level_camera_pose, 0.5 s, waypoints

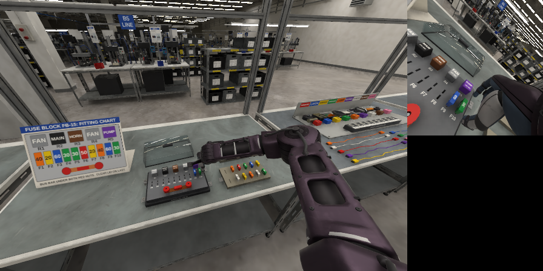R -11 512 453, 0 100 1, -25 -1 97, 27, tips 13 12 104, 13 67 105, 6 37 57, -9 34 50, -19 34 45. Base. Head -14 35. Camera 598, 0 58 81, 100 0 0
R497628363500600501475499597027t500500500i500500500m500500500r500500500l500500500 B500500500 E500500

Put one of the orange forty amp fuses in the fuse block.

R534629371500600501475499597026t500500501i499499500m500500504r500499505l500500504 E499500
